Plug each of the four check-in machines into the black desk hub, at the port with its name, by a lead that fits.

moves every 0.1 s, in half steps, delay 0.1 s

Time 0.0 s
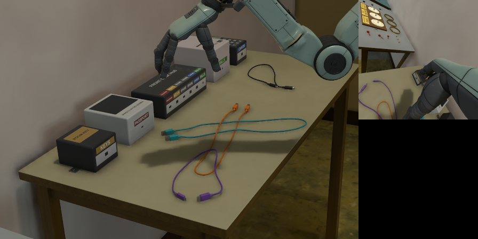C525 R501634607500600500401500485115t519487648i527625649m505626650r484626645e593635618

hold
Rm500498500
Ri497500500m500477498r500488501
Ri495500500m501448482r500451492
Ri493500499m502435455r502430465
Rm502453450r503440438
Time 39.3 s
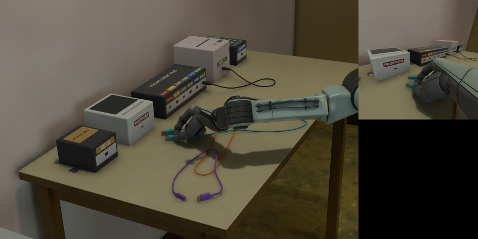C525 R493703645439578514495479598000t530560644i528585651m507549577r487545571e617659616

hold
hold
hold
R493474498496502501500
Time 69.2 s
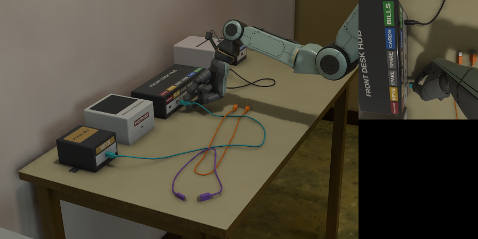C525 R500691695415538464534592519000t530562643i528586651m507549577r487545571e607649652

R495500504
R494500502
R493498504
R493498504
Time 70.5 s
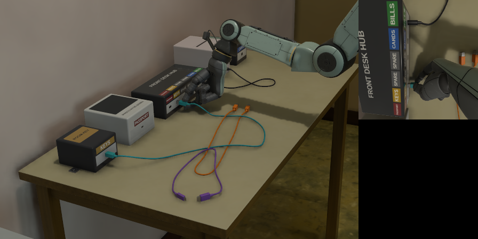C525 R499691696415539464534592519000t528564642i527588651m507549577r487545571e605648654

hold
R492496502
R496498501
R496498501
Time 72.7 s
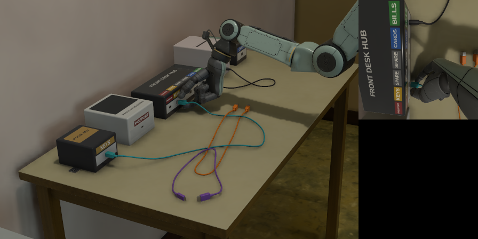C525 R498691696415538464534592519001t528549649i528589652m507549577r487545571e605648653

hold
hold
R499500498502500499500
R500500494512500492500i501500499
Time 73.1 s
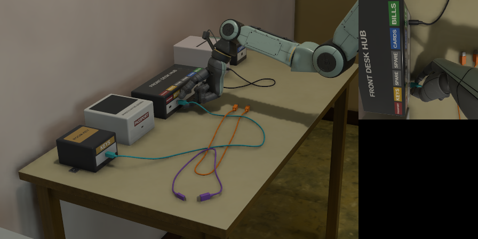C525 R498691696415539464534592520000t528550649i528587652m507549577r487545571e606648653

R503498489523500487500i501504499
R504500486527500486500i501507499
R504502486529500483500i500505499
R504502486529500483500t499499500i499501499
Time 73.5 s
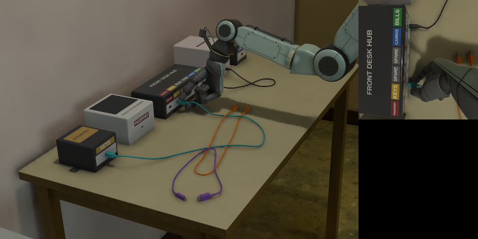C525 R499692694421554473544582537002t528550649i529592651m507549577r487545571e605649648

R502502487529500485500t498499500i499498499
R504504486529500485500
R502502487527500486500t498499500
R502502491516502491500
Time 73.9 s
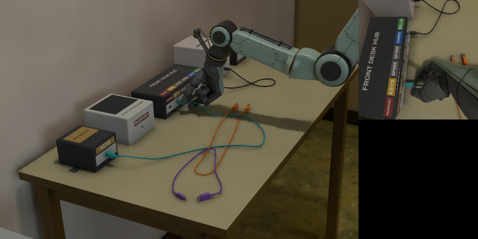C525 R500693692427566485551569551002t527549649i528591650m507549577r487545571e604650643

Ri499500500
hold
R501500502
hold
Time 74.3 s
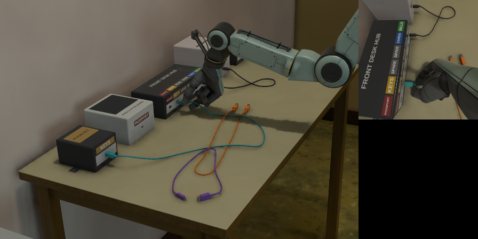C525 R501693691428569488554565554002t526548649i527591650m507549577r487545571e604650641

hold
Rt502511495i501492501
hold
Ri501492501
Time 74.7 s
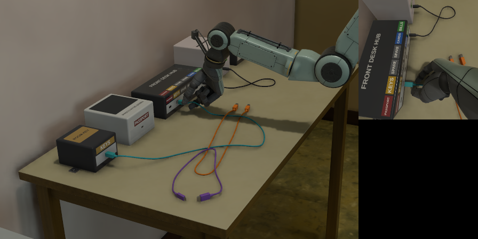C525 R501693691428569488554565554000t527553646i527587651m507549577r487545571e603650641

Ri500490500
Ri500489499
Ri500490498
Rt500502500i499487497
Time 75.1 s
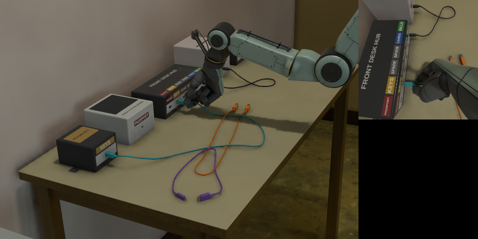C525 R501693691428569488554565554000t528558644i528577651m507549577r487545571e604650641

Rt500504499
Rt499506498
Rt499508497
Rt500510496
Rt500511495
hold
R497500503
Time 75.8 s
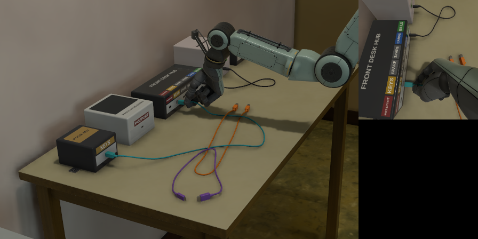C525 R501693691428569488554565554000t527558645i527576651m507549577r487545571e604650641

R493500506
R492500507
R488498508
R484498509
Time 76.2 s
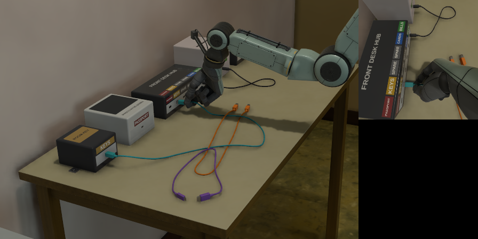C525 R500693692429569488554565554000t526560644i527577652m507549577r487545571e603650642

R479498508
R478496509t505498501
R476496509501498502500t509496501
Rt510495501
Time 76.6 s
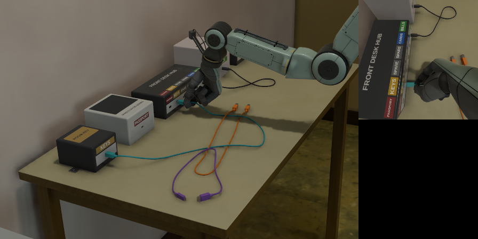C525 R499693693429570488555565553000t524560644i526578652m507549577r487545571e600648643

Rt510497501
hold
Rt508500501
hold
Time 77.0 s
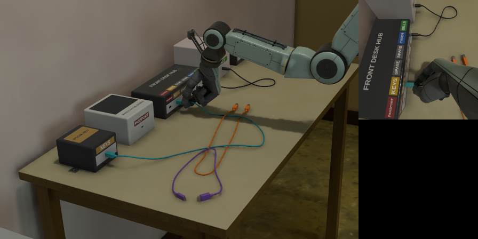C525 R499694693429570488555565553000t526558644i526576651m507549577r487545571e600648643

R487494506
R491494505
R492494502
R494494502
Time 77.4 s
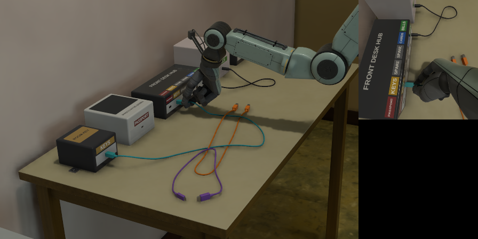C525 R499694692429570488554565553000t526558645i527576651m507549577r487545571e601649643

R494494502
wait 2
Rt500503498i500510500
Rt500505497i499508500
Rt501506496i499508499
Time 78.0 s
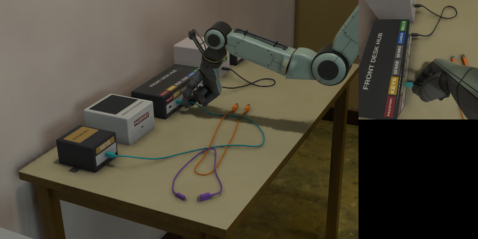C525 R499693692429569488554565553000t527558645i527578651m507549577r487545571e601649643

Rt503503497i499510499
Rt505501499i500510500
Rt505498501i501506501
Rt504499502i501501501
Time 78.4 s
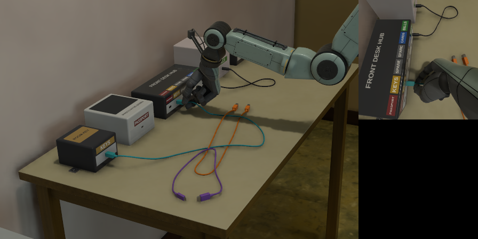C525 R498693692429569488554565554000t526562642i526591651m507549577r487545571e601649643

Rt503501501
Rt501501501
Rt500499501
Rt499497501
Rt499495502
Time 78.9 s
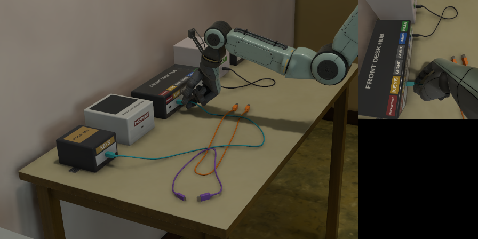C525 R498693692429569488554565554000t526562644i527592652m507549577r487545571e601649643

Rt499493502
R502496499
R506490498t500495501
R513486500t503500500
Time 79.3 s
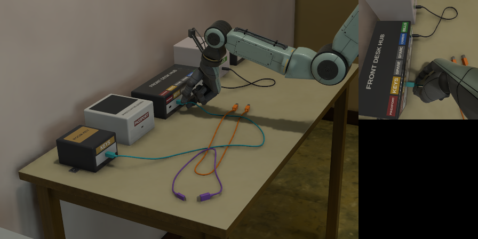C525 R499692693428569488553565554000t524555645i527592652m507549577r487545571e601649643

R520480503500498500500t503504499i500501499
R518470499503490503500
R514464490506480507500t501503499i500502499
R505472482507472508500
